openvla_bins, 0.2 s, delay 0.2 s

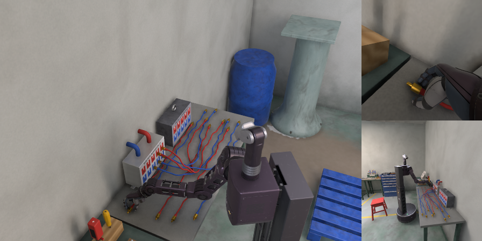R -264 462 1835, -16 90 40, -90 -30 32, 34, tips 12 16 104, 20 62 105, 5 63 105, -8 34 56, -18 33 50. Base. Camera 1508, -3 -78 -62

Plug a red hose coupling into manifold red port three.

127 128 128 128 128 128 76 128 132 128 128 124 128 128 124 128 128 128 128 128 128 128 128 128 128
